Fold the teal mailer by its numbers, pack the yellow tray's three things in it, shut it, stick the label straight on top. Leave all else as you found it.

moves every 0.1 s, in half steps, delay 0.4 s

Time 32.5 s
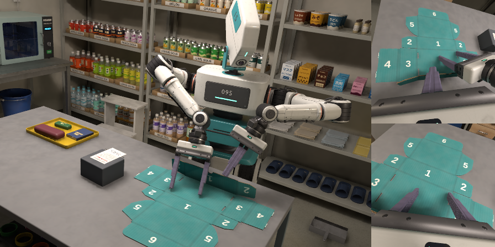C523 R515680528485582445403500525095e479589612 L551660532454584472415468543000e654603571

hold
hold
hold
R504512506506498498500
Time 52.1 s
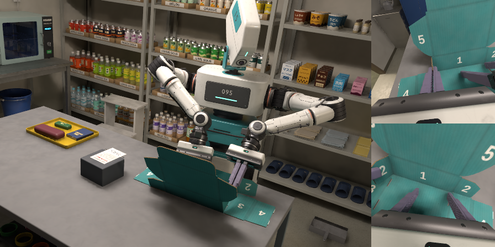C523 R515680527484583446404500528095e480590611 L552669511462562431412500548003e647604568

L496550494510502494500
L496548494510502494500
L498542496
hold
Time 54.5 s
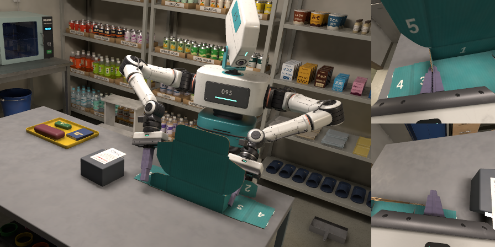C523 R482673526496578438416531544000e450596631 L552680512464568436413500550003e645606566

R552506533508496496500
R558504519508498496500
R562502503508498496500e530486472
R562502489506498496500
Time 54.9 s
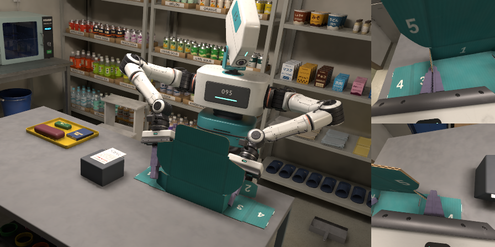C523 R488674538499581441416531544000e447595634 L552680512463568436413500550003e645606566

R556502475504498498500
R547504461
R537504449
R521504440
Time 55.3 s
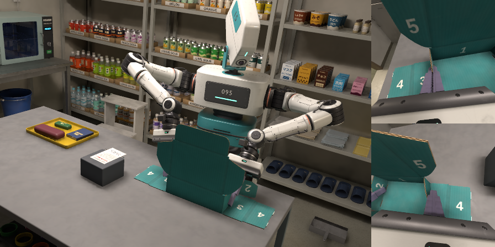C523 R499674541502583445416531544000e451593631 L552680512464568436413500550003e645606566

R507502440
R501502462
R500502484
hold
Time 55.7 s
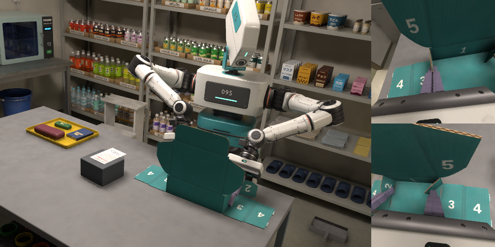C523 R510674532503584447416531544000e461595620 L552680512464568436413500550003e645606566

R500498500
R500478522504498500500
R499456548510498498500e484462528
R501448562512498498500
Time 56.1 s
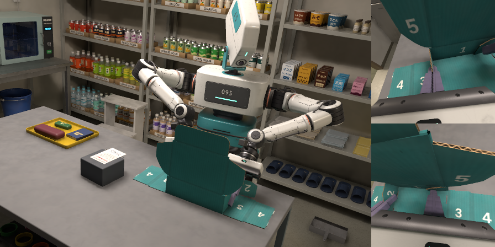C523 R511674526503584447416531544000e464596618 L552680512464568436413500549003e645606566

R503452566514496498500
R503466574514496498500
R499482580514496498500
R499494584512498498500
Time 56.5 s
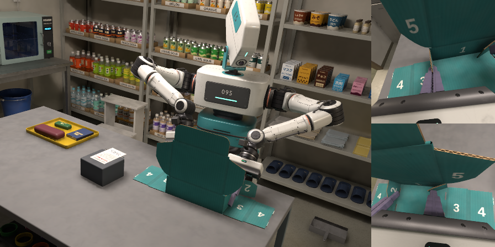C523 R511669531504586449415530544000e462592621 L552680512464568436413500550003e645606566

R501500586512498498500
R501502586512498498500e473488540
R499506582512496498500e475490540
R497526568512498498500
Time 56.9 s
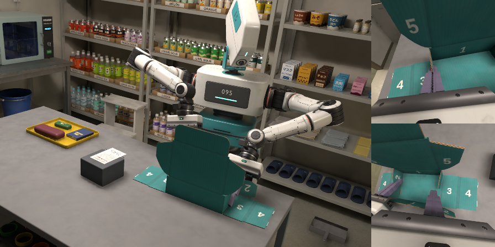C523 R512660550507590458415527544000e454586632 L552680512464568436413500550003e645606566

R497550550510498498500
R498572524
R494578498
R478554478
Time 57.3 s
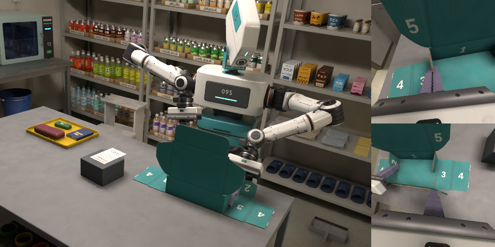C523 R512660569509593464414525544000e449584640 L552680512464568436413501550003e645606566

R466522466
R474504474
hold
hold
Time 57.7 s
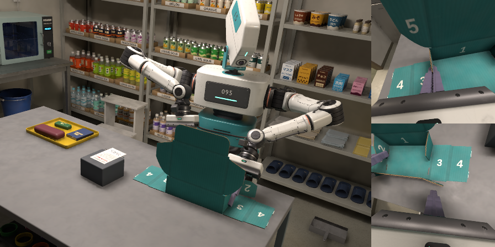C523 R511675573509594468414524545000e447591638 L552680512464568436413500550003e645606566

hold
hold
hold
R498504494
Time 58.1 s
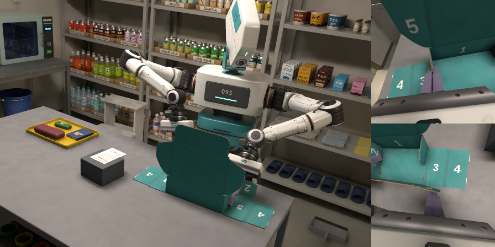C523 R506676569510594467414524545000e446592639 L552680512464568436413500550003e645606566

hold
hold
hold
R486504478504500498500e502500496
R475506456506498496500
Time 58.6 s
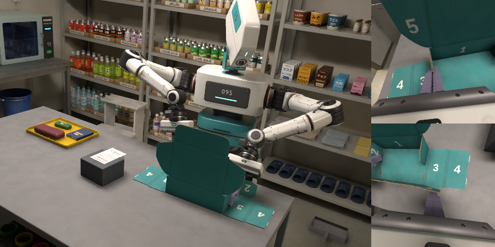C523 R506676569509594467414524545000e446592638 L552680512464568436413501550003e645606566

R481506444506498496500
R493504442506498498500
R511502442506498498500
R525502446504500498500
R537502455504500498500
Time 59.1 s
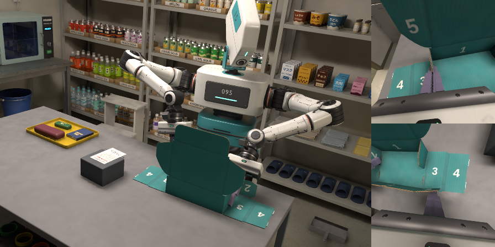C523 R504676565511595470414524545000e446593637 L552680512464568436413500550003e645606566

R547502463506498496500
R554502477504498496500
R558502495504500496500
R558502513504500496500
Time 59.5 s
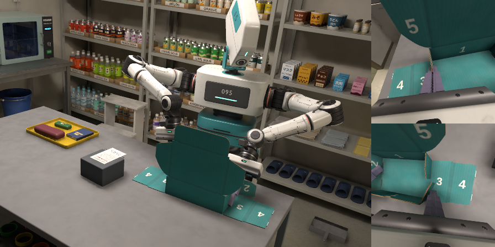C523 R506676552513596475414524545000e454596626 L552680512464568436413501549003e645606566

R550502521504498498500
R530502514
hold
R500504502502500498500
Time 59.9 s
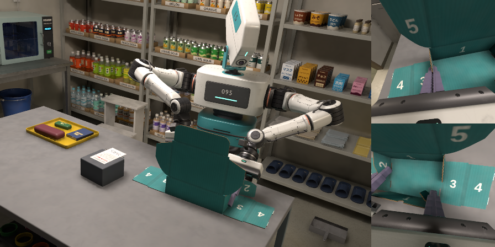C523 R518676549516596479414524545000e461597620 L552680512464568436413501549003e645606566

R498498500
R496472500498500504500
R494442500494502508500e508454516
R496432512494504510500
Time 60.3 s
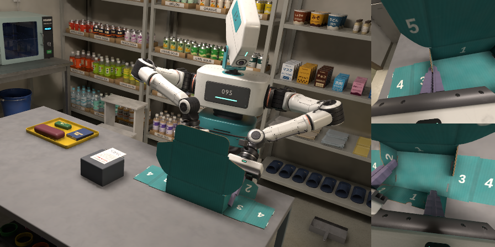C523 R524676552516597480414524545000e462596619 L552680512464568436413500550003e645606566

R502444528496502508500
R509470546496500504500
R513498558
R511528544
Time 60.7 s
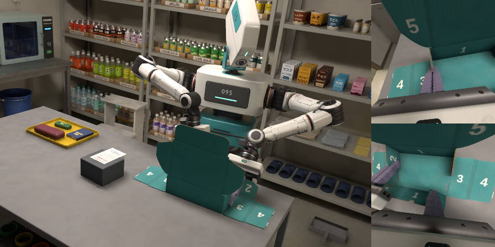C523 R523667553513596477414522545000e463588622 L552680512464568436413500550003e645606566

R504548516
R496538492
R490514480502500500500
R488502474
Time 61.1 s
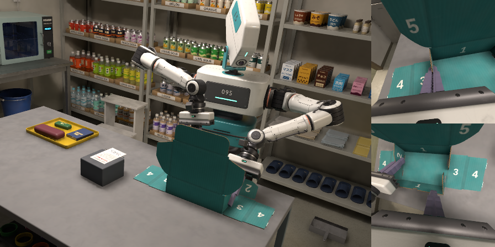C523 R525662564510596474413521545000e461584627 L552680512464568436413500550003e645606566

R488502474
R492502482
R492502496
R470498516
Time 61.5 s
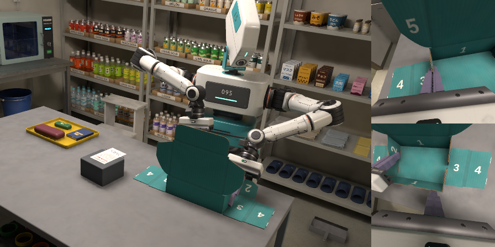C523 R525668563510596475413521545000e461586626 L552680512464568436413500550003e645606566

R442494531
R426494535500500502500
R420496529498500506500e453496557
R410500509496502514500e467492548
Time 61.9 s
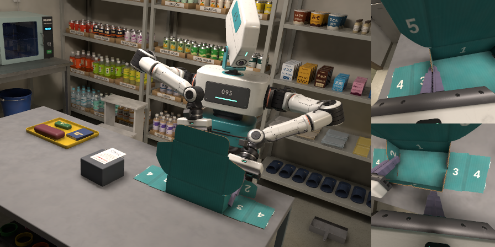C523 R522668561510596475413521545000e458587627 L552680512463568436413500550003e645606566

R400504491492502522500
R398508481490504526500
R400512481490504528500
R410520487492502524500
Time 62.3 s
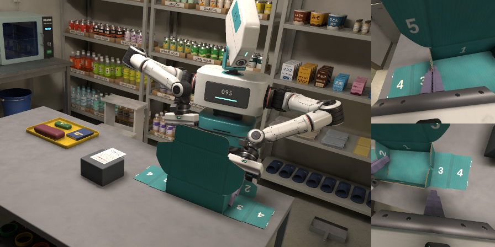C523 R505666568507596473413519545000e448586639 L552680512463568436413500550003e645606566

R420530493494502516500
R428538497496502512500e482516520
R440538499496500510500e480522518
R466524500e484520512
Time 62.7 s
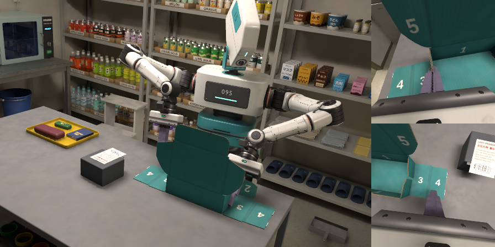C523 R484668565488593466411506546000e444587644 L552680512463568436413500550003e645606566

hold
R500502496
hold
hold
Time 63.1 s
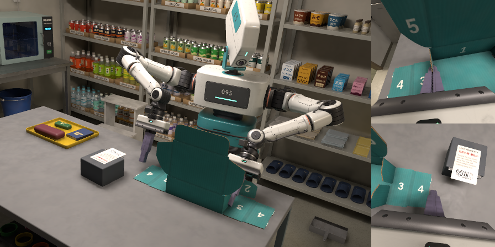C523 R469675565481591463411500546000e440592648 L552680512464568436413500550003e645606566

hold
hold
R502514496
R504526494
R506530492
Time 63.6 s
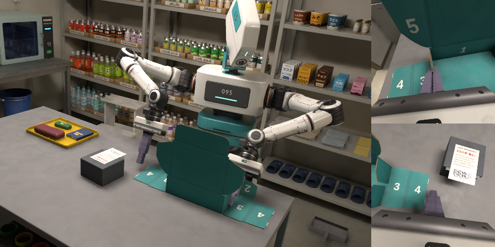C523 R469676565480591462411500546000e440592648 L552680512464568436413500550003e645606566

R506526492
R514518490
R520508486
R518506486
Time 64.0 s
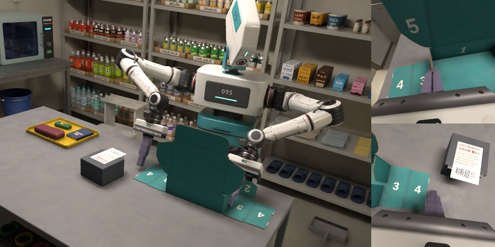C523 R470679565480591463411500546000e440593647 L552680512464568436413500550003e645606566

hold
R506498492498500494500
R506488492494500490500
R508478492488498480500
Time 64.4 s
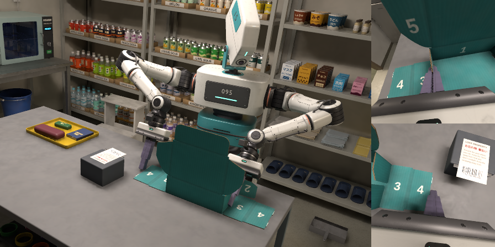C523 R472681563479591463412499547000e442594643 L552680512464568436413500550003e645606566

R512474490486498472500
R514474490484498468500
R516476488482500466500
R518478486480500466500e477524554
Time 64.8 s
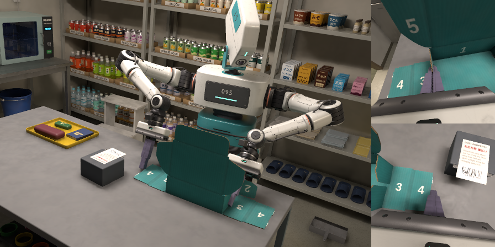C523 R472679563486590460412507547000e439595647 L552680512464568436413500550003e645606566

R520480486480500466500
R524482484480500466500
R526488480480500468500
R528498476480504480500
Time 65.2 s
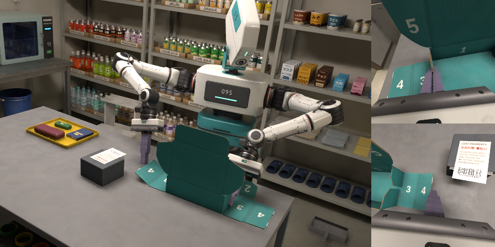C523 R474674562506586449417532545000e433600660 L552680512464568436413501550003e645606566

R528502474480508494500
R528510474484510502500
R526516476486510504500
R516510484
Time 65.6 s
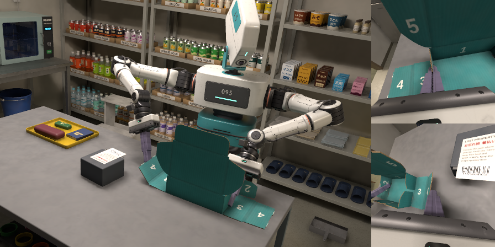C523 R479671559522574437426555539000e431606667 L552680511464568436413500550003e645606566

R514502488
hold
hold
hold
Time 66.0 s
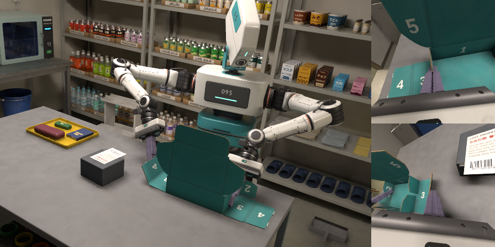C523 R483673556516569429428557539000e431608663 L552680511464568436413501550003e645606566

hold
hold
hold
hold
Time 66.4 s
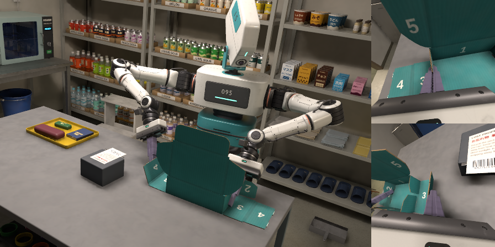C523 R483673555516569429427557539000e431608662 L552680511464568436413501550003e645606566

R502518492
R506532490e504506482
R506534490504500506500
R504528494508498514500
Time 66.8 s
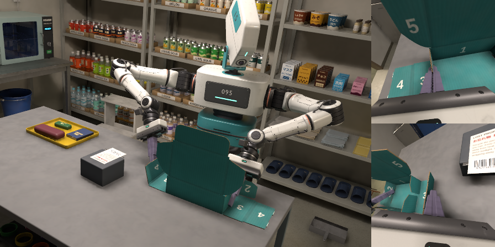C523 R484673555516568429427557538000e431608662 L552680511464568436413501550003e645606566

R504522496514498520500
R502516496518498526500
R500508498522498530500
R500508500524498530500
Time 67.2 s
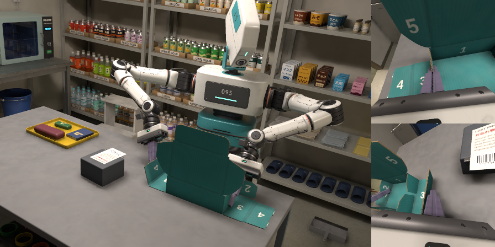C523 R485678554513570430425553539000e432608657 L552680511464568436413501550003e645606566

R502510502526496528500e543456441
R502510502528498526500
R504512504530498526500
R506514504528498524500
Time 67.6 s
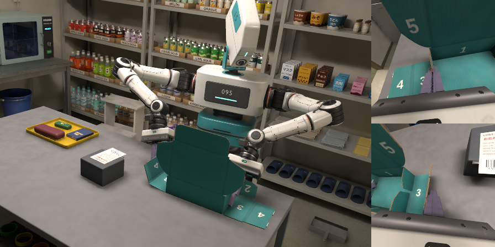C523 R485680554498581442415530544000e438601645 L552680511464568436413501550003e645606566

R512512500518500514500
R520510496510500502500
R520508494
hold
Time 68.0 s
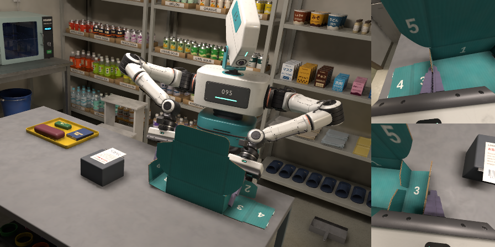C523 R486681554484589457411506546000e447595635 L552680511464568436413501550003e645606566

R512506494498498492500
R510504496494500486500
R506500496492500482500
R506498496490498478500
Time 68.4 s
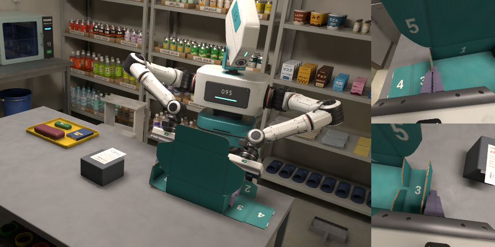C523 R488681554479590462411499546000e452593629 L552680511464568436413501550003e645606566

R506494494486500472500
R506492494484500468500
R506486494482500466500e457526557
R506482494482500466500e463522557
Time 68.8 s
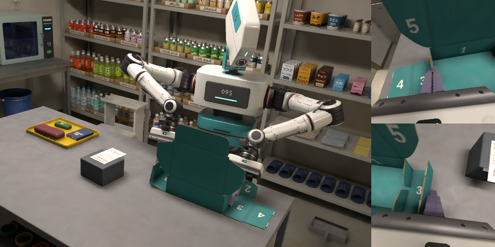C523 R488681554488590458412509546000e449595632 L552680511464568436413500550003e645606566

R508478492484500468500
R512476492484500468500
R516472488486500472500
R518472488488500478500
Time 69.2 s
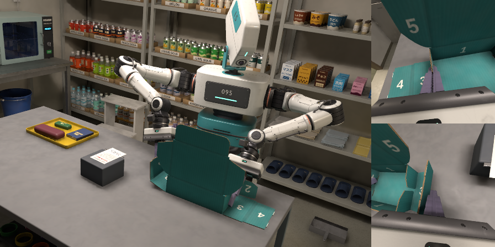C523 R490678553512583446418539542000e438601647 L552680511463568436413500550003e645606566

R522474484488500478500
R522482484488500478500
R514490490
R506496494498500496500
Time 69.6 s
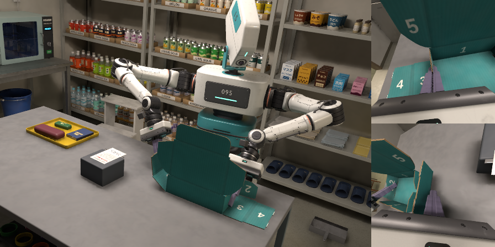C523 R493672552528573438428559537000e434606654 L552680511463568436413499550003e646606566

hold
hold
hold
hold
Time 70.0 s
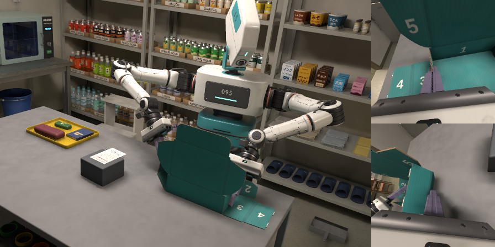C523 R496669550535567434434567534000e433608656 L552680511463568436413499550003e646606566

hold
R498502498500500500540 L500522504
R500502496498500496540 L500514504
R500504490492502484540 L500506504
R502502486486502474540 L500500502
R504492488484502472540 L498500502
R508480492486500474540
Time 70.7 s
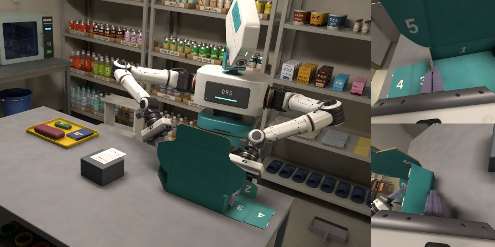C523 R496669550535566434435568534000e433608656 L552680511463568437413500550003e645606566

R514476492492500484525
R518480488e504488486
R528484484500500502500e508480474
R534490482502500504500
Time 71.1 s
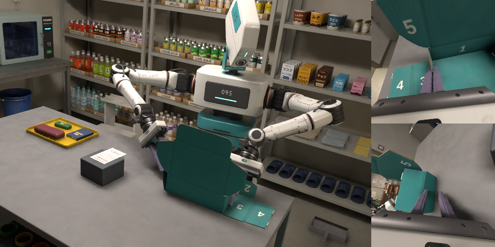C523 R497668548545553428448581527047e431613659 L552679512464570438413499549003e645606567

R534496482504500504500
R528498482502500504492
R518508490
R508516496500500500484
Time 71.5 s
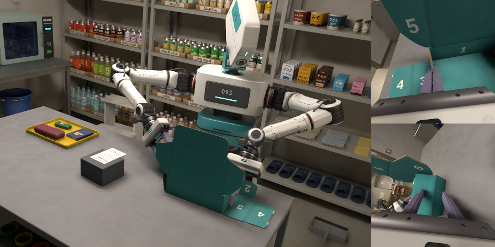C523 R503664544547550427451583526061e433612655 L552679512465570438413500550003e645605566

R500520502
R498520502498500498491
R498522502498500496500
R498524502
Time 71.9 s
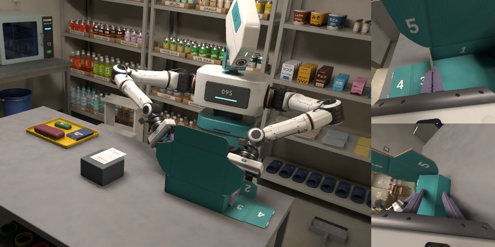C523 R507665542546552427450582527050e434613651 L552679512465570438413500550003e645605566

R498530502502500502500
R500538500504500506500
R502538500508500510500e506502484
R502534500510500512500e508494478 Le496496500
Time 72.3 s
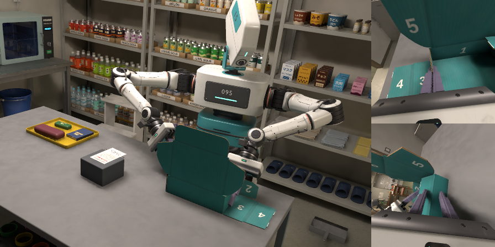C523 R507667542547549427452584525042e434615651 L552679512465570437413500549003e645605566

R502542500510500514500e510494476
R502546500510500514500e512500474
R502544502510500510506e508506482
R500542502
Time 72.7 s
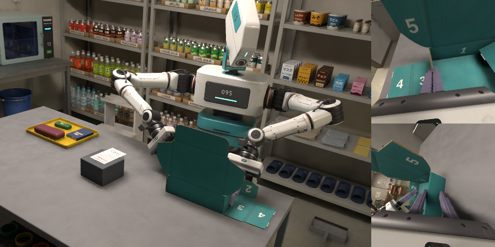C523 R507671542545552427448581527043e434617650 L552679512465570437413500549003e645605566

hold
hold
hold
hold
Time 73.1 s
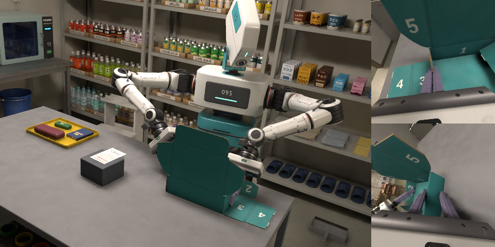C523 R507672541541556429444578528045e435615647 L552679512465570437413501549003e644605566

R504516500508500508510
R508498498512500512506
R512492496514500520500
R510492494516500528504
R504502498518500532500e537450453
R502508500518500532489
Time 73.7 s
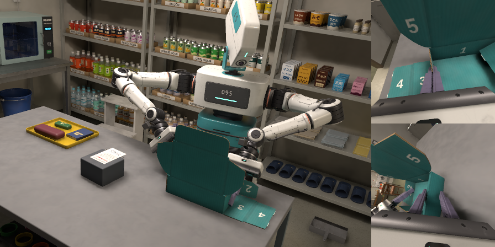C523 R508672542539561431440574532042e437613645 L552679512465570437413501549003e644605567

R502510498516500532500
R502516498516500532495
R498520500518500532500
R498524500518498532490
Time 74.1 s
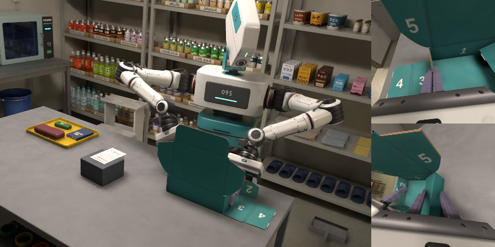C523 R509671541523576440426554540045e444603635 L552679512465570437413501549003e644605566

R494524502518498534500e561476455
R494518502518500532490e563476459
R488510506518500530477
R484504508516500526500
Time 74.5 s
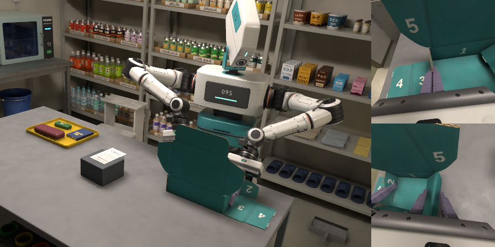C523 R509674541503587450416528545032e455597625 L552679512465570437413501549003e644605566

R486506508510500518500
hold
R494506504
hold
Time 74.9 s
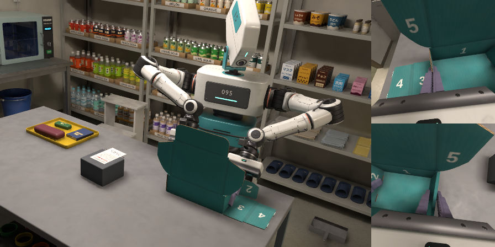C523 R507675542483591461412504548023e466592618 L552679512464570438413500550003e644605566

hold
hold
R496506502502498504500
R494506504500498500500
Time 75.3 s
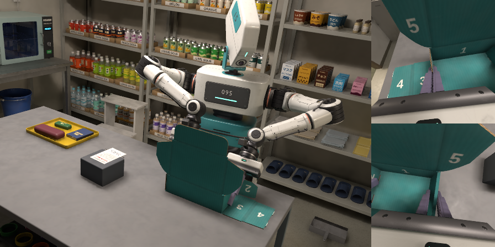C523 R507675542482591462412503548021e467592618 L552679512464570438414500550003e645605567

R494504504498498496500
R494502504496498492500
R494502504496498494500
R500504502504498504500
